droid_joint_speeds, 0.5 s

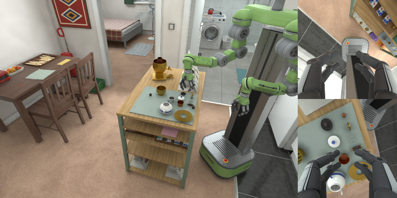R joints 3 -19 81 44 132 137 9, 486 -203 1012, -3 6 -100, -46 89 7, 36, tips 18 -26 146, 18 26 147, -18 26 147, -18 -26 146. L joints -22 -49 34 120 132 132 -117, 237 135 933, 0 0 -100, 0 -100 0, 40, tips 18 28 146, 18 -28 146, -18 -28 146, -18 28 146. Torso joints 838. Base. Camera 1245 814 1794, -31 -75 -58, -92 39 -2

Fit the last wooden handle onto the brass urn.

[-0.46, 0.14, -0.47, 0.14, 0.17, -0.39, 0.16, 0.72, 0.000, 0.000, 0.000, 0.000, 0.000, 0.000, 0.000, 0.000, 0.000, 0.000, 0.000, 0.000, 0.00, -0.05, 0.08, -0.04, 0.01, -0.01, 0.01, 0.68, 0.000, 0.000, 0.000, 0.000, 0.000, 0.000, 0.000, 0.000, 0.000, 0.000, 0.000, 0.000, -0.004, 0.000, 0.000, 0.000]
